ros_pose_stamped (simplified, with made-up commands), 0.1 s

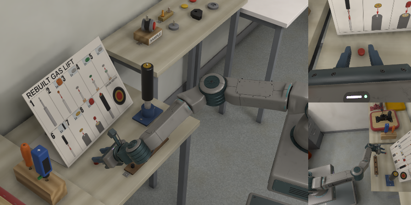R 790 261 60, 80 -14 -58, -16 -99 2, 40. Camera 167 1239 1355, 28 -69 -67, -93 -38 0
pose: {position: {x: 0.7902, y: 0.2606, z: 0.0603}, orientation: {x: 0.886, y: -0.068, z: 0.457, w: 0.045}}
gripper: {position: 0.0397}

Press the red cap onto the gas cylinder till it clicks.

pose: {position: {x: 0.7969, y: 0.2579, z: 0.0461}, orientation: {x: 0.886, y: -0.067, z: 0.457, w: 0.045}}
